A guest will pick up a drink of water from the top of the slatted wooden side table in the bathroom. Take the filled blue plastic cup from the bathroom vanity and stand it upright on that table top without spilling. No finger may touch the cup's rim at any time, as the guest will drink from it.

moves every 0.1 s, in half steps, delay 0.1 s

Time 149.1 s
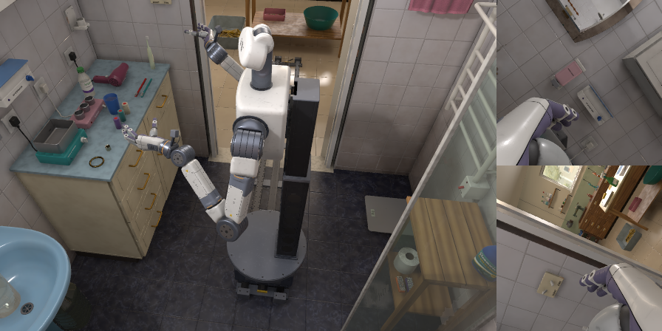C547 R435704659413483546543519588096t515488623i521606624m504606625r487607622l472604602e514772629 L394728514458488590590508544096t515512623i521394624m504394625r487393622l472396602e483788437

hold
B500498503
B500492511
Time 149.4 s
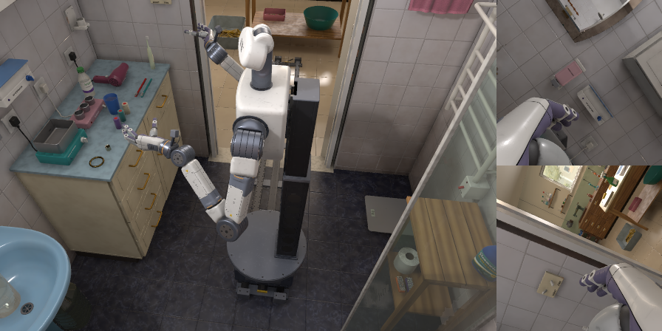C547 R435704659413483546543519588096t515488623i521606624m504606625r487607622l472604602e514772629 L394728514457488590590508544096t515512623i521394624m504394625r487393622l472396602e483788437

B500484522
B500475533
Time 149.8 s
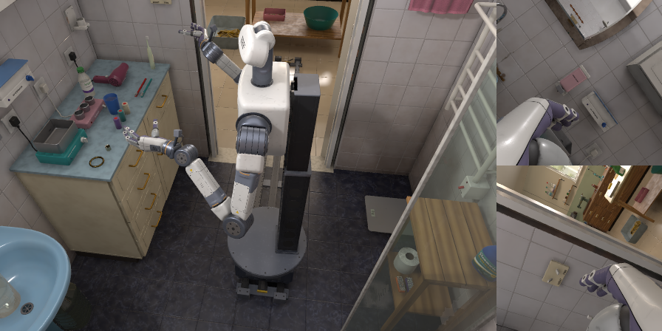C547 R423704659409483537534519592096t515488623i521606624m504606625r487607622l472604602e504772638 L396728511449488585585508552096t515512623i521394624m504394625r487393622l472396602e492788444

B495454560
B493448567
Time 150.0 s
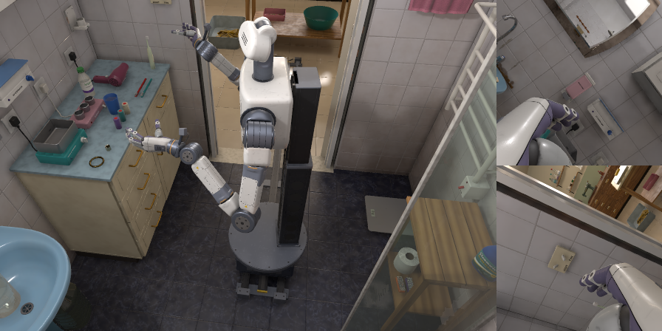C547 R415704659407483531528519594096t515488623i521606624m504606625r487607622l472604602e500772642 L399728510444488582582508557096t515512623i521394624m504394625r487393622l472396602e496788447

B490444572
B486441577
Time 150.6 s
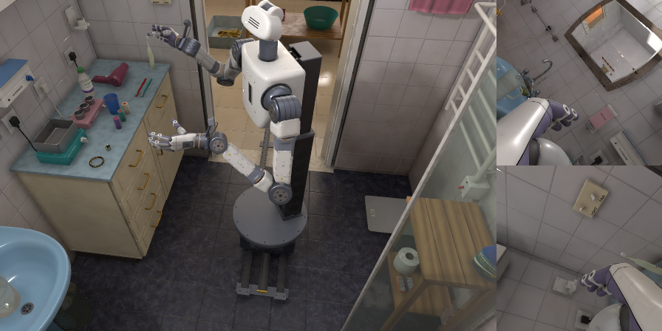C547 R384704654402483498495519598096t515488623i521606624m504606625r487607622l472604602e470772665 L419727507419488558558508581096t515512623i521394624m504394625r487393622l472396602e531788480

B472453571
B473459565
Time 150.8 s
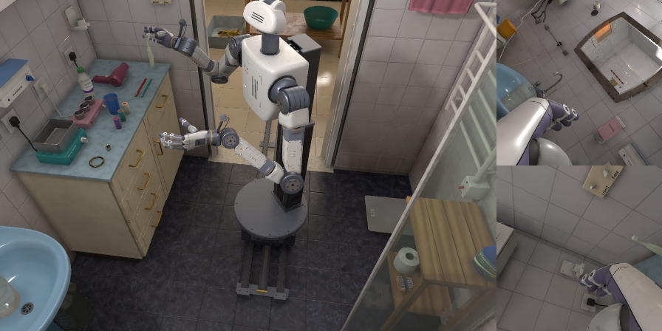C547 R376704648403483485481519596096t515488623i521606624m504606625r487607622l472604602e457772672 L431727508412488546546508589096t515512623i521394624m504394625r487393622l472396602e548788500

B474465558
B476471550
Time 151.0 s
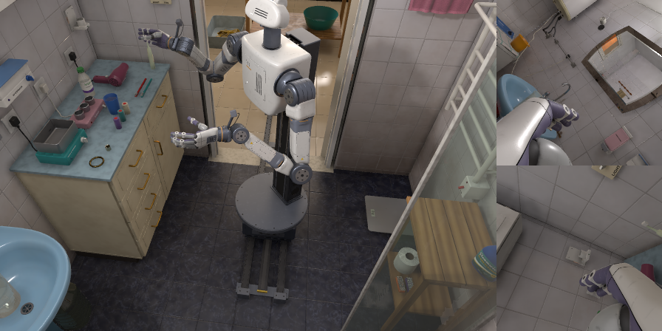C547 R373704644404483478474519595096t515488623i521606624m504606625r487607622l472604602e454772673 L438727509409488540539508592096t515512623i521394624m504394625r487393622l472396602e553788506

B481478539
B485485529
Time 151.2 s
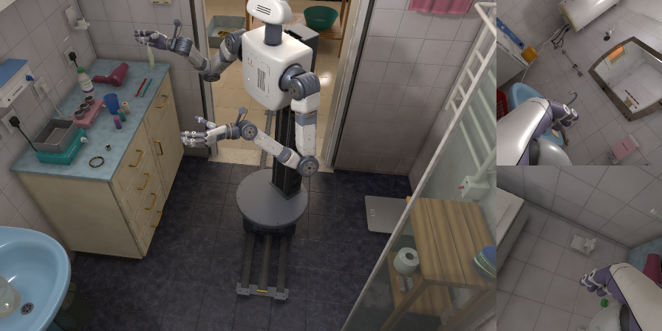C547 R371704641406483471468519593096t515488623i521606624m504606625r487607622l472604602e449772675 L445727510407488533533508594096t515512623i521394624m504394625r487393622l472396602e561788516

B490491520
B496496509
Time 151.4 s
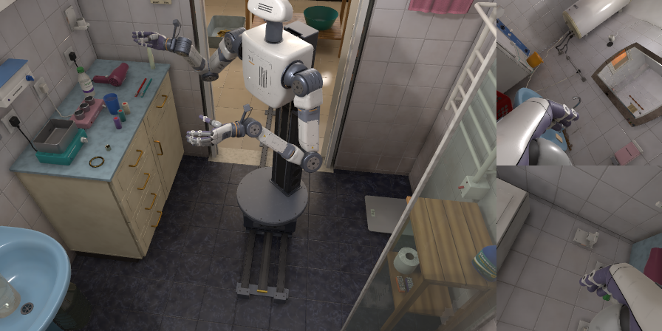C547 R371704638407483467464519591096t515488623i521606624m504606625r487607622l472604602e446772676 L450727510405488530529508595096t515512623i521394624m504394625r487393622l472396602e565788522

hold
hold
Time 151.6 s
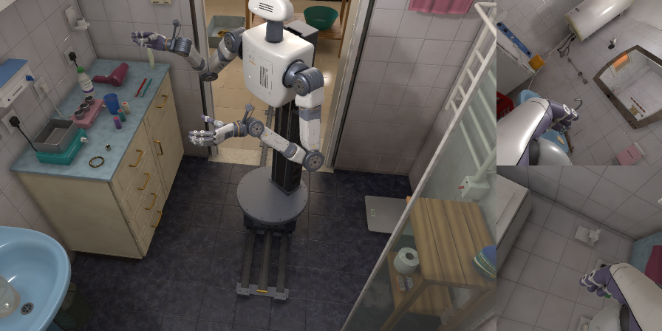C547 R371704637408483466463519591096t515488623i521606624m504606625r487607622l472604602e445772676 L451727510405488529528508596096t515512623i521394624m504394625r487393622l472396602e567788525

R494518498502500497500 B500500501
R489538502503500495500
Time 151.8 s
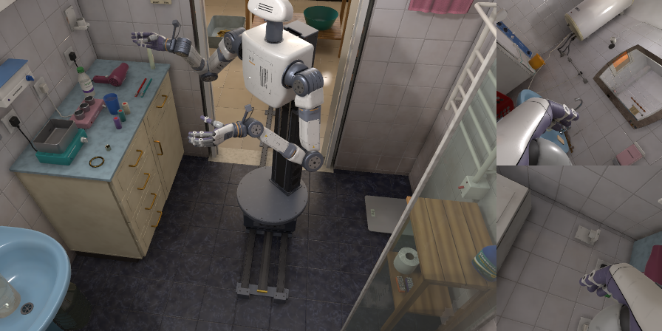C547 R370704637407483466463519591096t515488623i521606624m504606625r487607622l472604602e445772676 L450728509405488529528508596096t515512623i521394624m504394625r487393622l472396602e567788524

R481562504506502490500e535514513
R472580503511502483500e535510515
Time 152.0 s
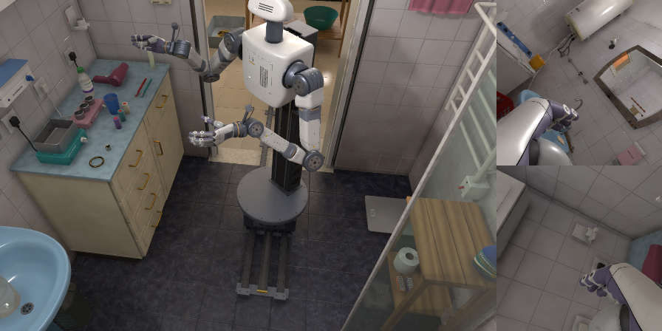C547 R368711637407487466464518592096t515488623i521606624m504606625r487607622l472604602e449774677 L451728510405488529528508596096t515512623i521394624m504394625r487393622l472396602e567788524

R467596500515504476500e531508515
R464604501516504472500e524504511
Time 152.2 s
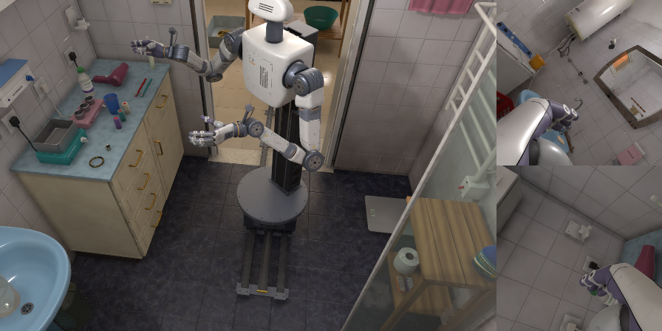C547 R366718637406493466466517592096t515488623i521606624m504606625r487607622l472604602e451775678 L451728510405488529528508596096t515512623i521394624m504394625r487393622l472396602e567789524

R464604501518504469500e513500509
R462604500521504468500e503498507
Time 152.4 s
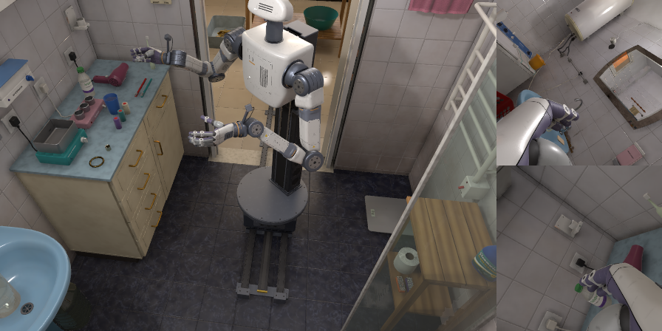C547 R362729637405505468469515594096t515488623i521606624m504606625r487607622l472604602e454775679 L451727510405488529528508596096t515512623i521394624m504394625r487393622l472396602e567788524

R461602498521504468500e494496501
R459602497521504468500e488496497
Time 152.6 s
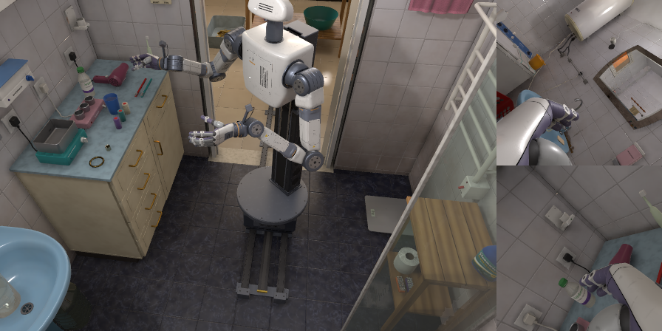C547 R357743637407521471472510596096t515488623i521606624m504606625r487607622l472604602e454775680 L451728510405488529528508596096t515512623i521394624m504394625r487393622l472396602e567788524

R457602496519504470500e483498489
R458602495518504471500e481500485
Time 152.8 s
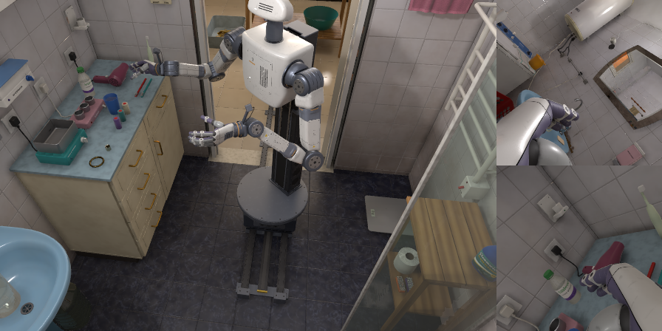C547 R354751637408530473474507596096t515488623i521606624m504606625r487607622l472604602e453775679 L451728510405488529528508596096t515512623i521394624m504394625r487393622l472396602e567788524

R459596493515504476500e481502481
R462586492513502480500e484502480
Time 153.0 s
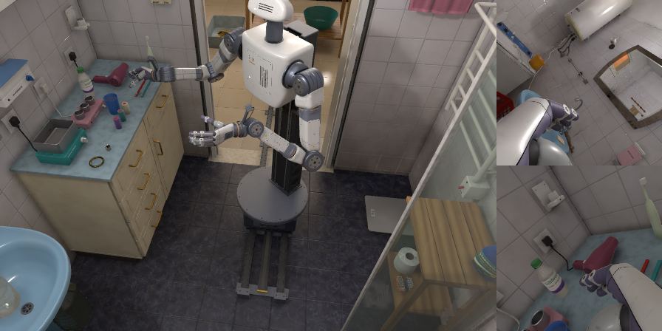C547 R350762636411540477476503597096t515488623i521606624m504606625r487607622l472604602e451775678 L451728510405488529528508596096t515512623i521394624m504394625r487393622l472396602e567788524

R470566495509502487500e487504482
R479544496505502492500
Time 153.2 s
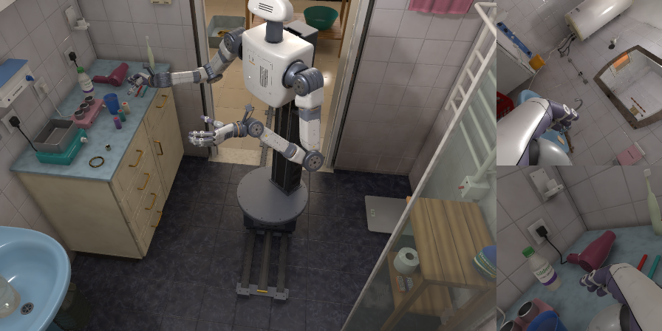C547 R346771636414546479476500597096t515488623i521606624m504606625r487607622l472604602e450775676 L451727510405488529528508596096t515512623i521394624m504394625r487393622l472396602e567788524

R489522498
hold
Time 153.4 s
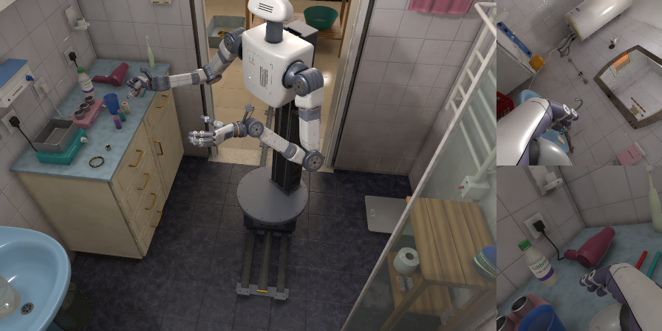C547 R344775635415549480477500597096t515488623i521606624m504606625r487607622l472604602e449776674 L451728510405488529528508596096t515512623i521394624m504394625r487393622l472396602e567789524

hold
hold
hold
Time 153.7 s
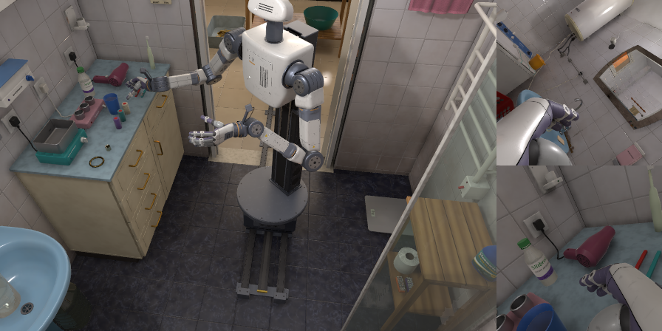C547 R344775635415548480477500597096t515488623i521606624m504606625r487607622l472604602e449776674 L451728510405488529528508596096t515512623i521394624m504394625r487393622l472396602e567789524

hold
hold
R501500503
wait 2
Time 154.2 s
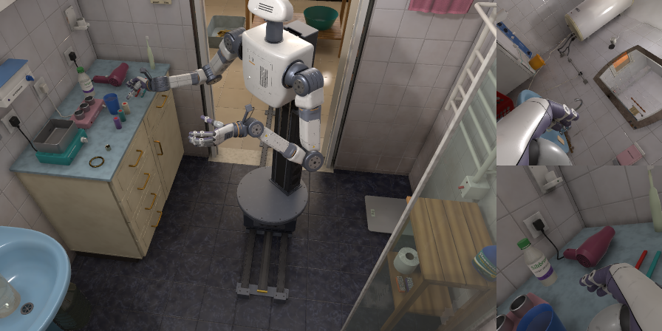C547 R344775636415548480477500597096t515488623i521606624m504606625r487607622l472604602e449776674 L451728510405488529528508596096t515512623i521394624m504394625r487393622l472396602e567789524

hold
R488508497t500505501i500495501m500495500r500495500l500497502
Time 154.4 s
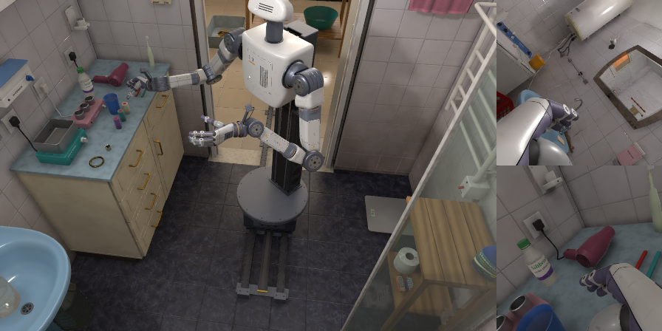C547 R344775636415548480477500597096t515488623i521606624m504606625r487607622l472604602e449776674 L451728510405488529528508596096t515512623i521394624m504394625r487393622l472396602e567789524

R473518494
R455530492498500499500t500505501i500494501m500495500r500495500l500497502
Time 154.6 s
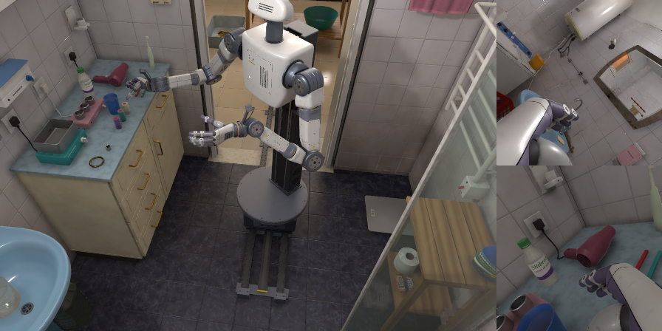C547 R342776635415548480477500597096t515491624i521602625m504604625r488604622l472603603e448776674 L451727510405488529528508596096t515512623i521394624m504394625r487393622l472396602e567789524

R443538492t500503501i500499500m500499500r500496500l500497502
R437542491t500507501i500497500m500499500e468494468
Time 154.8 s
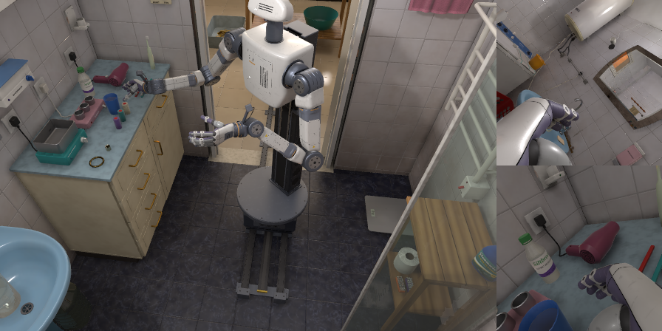C547 R337779635415549480477500597092t515493624i521599626m504601625r488601622l472601604e447776671 L451728510405488529528508596096t515512623i521394624m504394625r487393622l472396602e567789524

R437542488t500502500i500499500m500497500e467492467
R443536489t500504500i500498500m500498500
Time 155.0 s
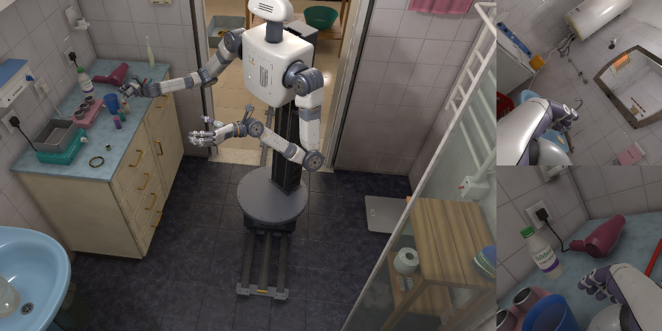C547 R331784634415549480477500597087t515497625i521598625m504601625r488599622l472598606e443776668 L451727510405488529528508596096t515512623i521394624m504394625r487393622l472396602e567788524

R450532489t500497499i500501500m500498500
R460524491
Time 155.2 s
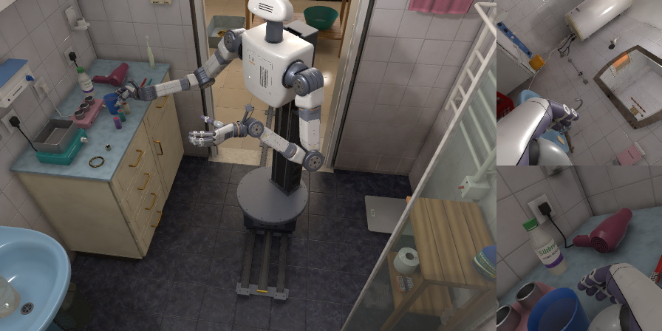C547 R324788632415549480477500597085t515498625i521598626m504599625r488599622l472598606e439775662 L451728510405488529528508596096t515512623i521394624m504394625r487393622l472396602e567788524

R472518492i500501500
R485508497t500499500
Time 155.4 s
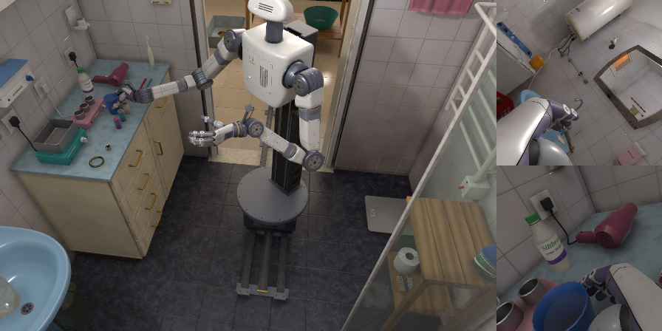C547 R321790631415549480477500597088t515496624i521599625m504598625r488599622l472598606e438774661 L451728510405488529528508596096t515512623i521394624m504394625r487393622l472396602e567788524

hold
hold
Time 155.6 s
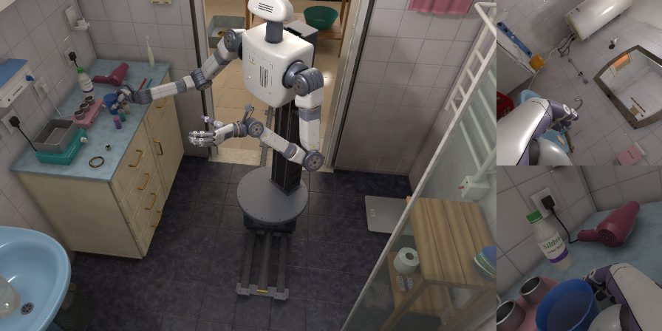C547 R320790631415549480477500597088t515495624i521599625m504598625r488599622l472598606e437774659 L451728510405488529528508596096t515512623i521394624m504394625r487393622l472396602e567788524

hold
Rt500505500i500495500m500495500r500495500l500495502
hold
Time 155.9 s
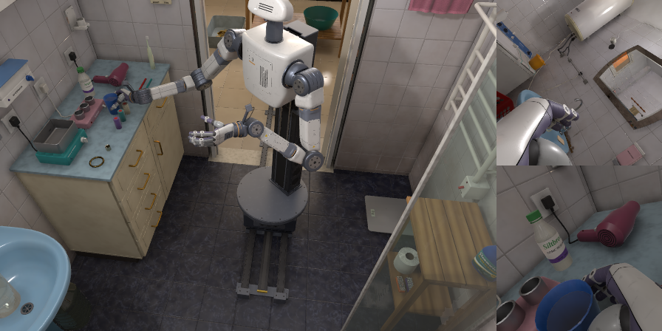C547 R320790631415549480477500597088t515495624i521598625m504598625r488599622l472597606e437774659 L451728510405488529528508596096t515512623i521394624m504394625r487393622l472396602e567788524

Rt500505500i500496500m500495500r500495500l500495502
Rt500505500i500496500m500495500r500495500l500494501
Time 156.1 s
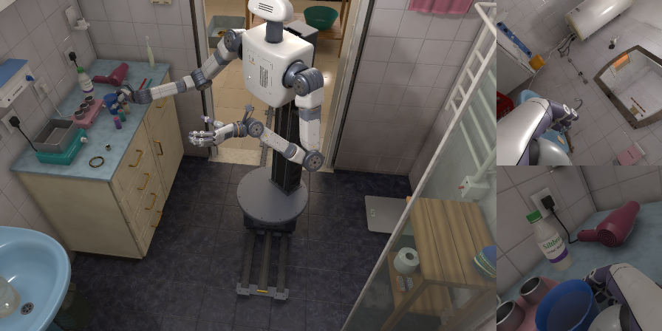C547 R320790631415549480477500597079t515500624i521594626m504594625r488594622l473591609e437774659 L451728510405488529528508596096t515512623i521394624m504394625r487393622l472396602e567788524

Rt500505500i500496500m500495500r500495500l500495500
Rt500505500i500496500m500495500r500495500l500498500
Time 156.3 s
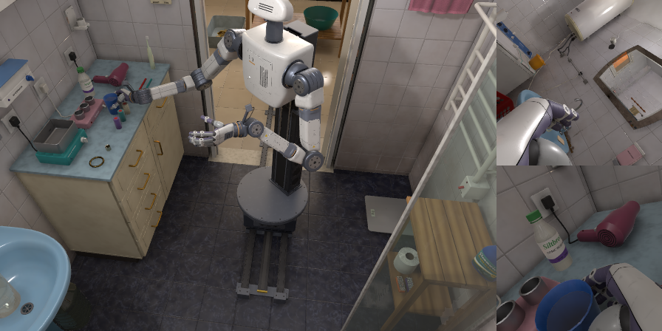C547 R320790631415549480477500597074t515502624i521592626m504591625r488591622l473586610e437774659 L451728510405488529528508596096t515512623i521394624m504394625r487393622l472396602e567788524

Rt500505500i500496500m500495500r500495500
Rt500505500i500496500m500495500r500495500l499503498
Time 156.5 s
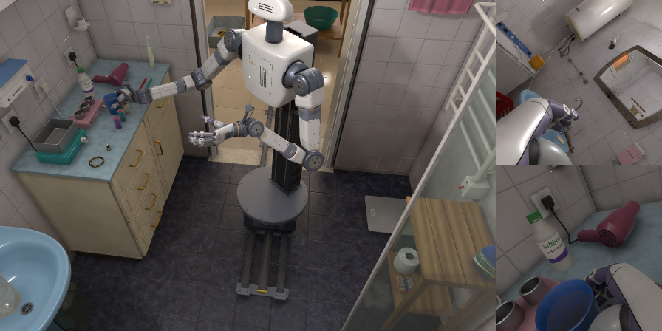C547 R320790631415549480477500597067t515506624i521589626m504587625r488587622l474583611e437774659 L451728510405488529528508596096t515512623i521394624m504394625r487393622l472396602e567788524

Rt500504500i500496500m500495500r500495500l499503498
Rt499500500i500496500m500495500r500495500l499507498
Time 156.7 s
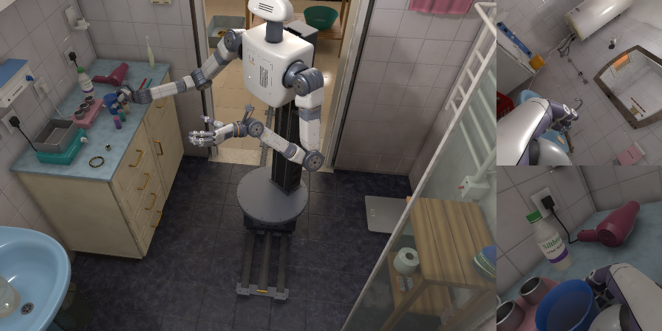C547 R320790631415549480477500597062t515508624i521586626m504584625r488584622l474582611e437774659 L451728510405488529528508596096t515512623i521394624m504394625r487393622l472396602e567788524

Rt500499500i500496500m500495500r500495500l499508498
Ri500495500m499500500r500495500
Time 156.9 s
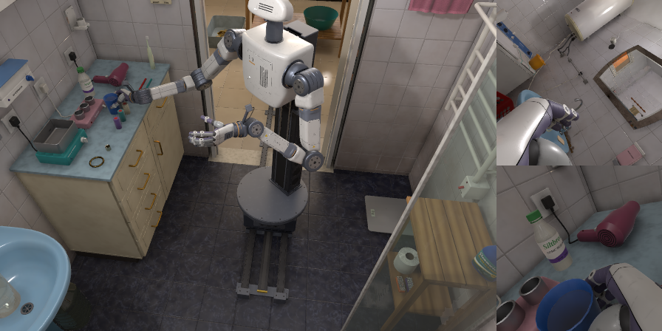C547 R320790631415549480477500597061t515508624i521584626m504582625r488582622l473585610e437774659 L451728510405488529528508596096t515512623i521394624m504394625r487393622l472396602e567788524

Ri500495500m500501500r500495500
Ri500495500r499500500
